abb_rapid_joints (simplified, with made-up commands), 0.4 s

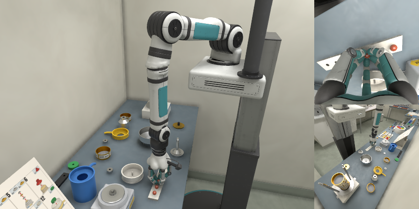R joints -60 74 109 -6 -3 43, 241 323 28, -1 0 -100, 91 41 0, 14, tips 0 -14 147, 15 -5 148, 10 13 148, -9 12 148, -13 -4 148. Torso joints 918. Base. Camera -40 1046 749, 34 -85 -41, -92 -38 1
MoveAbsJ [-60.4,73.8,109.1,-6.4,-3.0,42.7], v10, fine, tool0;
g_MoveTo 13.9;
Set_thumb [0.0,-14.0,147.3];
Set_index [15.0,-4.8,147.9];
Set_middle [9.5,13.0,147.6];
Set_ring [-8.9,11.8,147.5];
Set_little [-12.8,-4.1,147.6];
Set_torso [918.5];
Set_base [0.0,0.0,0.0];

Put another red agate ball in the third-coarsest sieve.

MoveAbsJ [-60.4,73.2,109.6,-6.7,-3.0,43.0], v10, fine, tool0;
g_MoveTo 0.0;
Set_thumb [0.0,-8.0,144.8];
Set_index [5.3,-1.4,143.4];
Set_middle [3.8,5.3,143.2];
Set_ring [-3.9,5.6,143.2];
Set_little [-7.1,-2.2,143.6];
Set_base [0.0,-0.1,0.0];
